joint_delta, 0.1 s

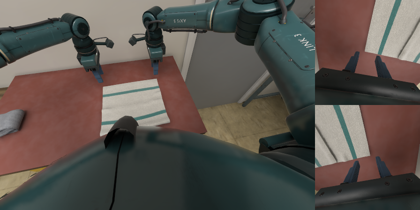R joints 95 16 -109 64 -78 76 -44, 572 -102 277, 0 1 -100, 100 0 0, 45. L joints 89 24 -98 67 92 -82 -46, 571 149 277, 0 1 -100, -100 -1 0, 45. Torso joints 365. Base. Camera 99 -15 674, 55 -12 -83, -21 -98 0

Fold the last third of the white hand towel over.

R490498497497495491500500 L490497498495495509499500 B500500500
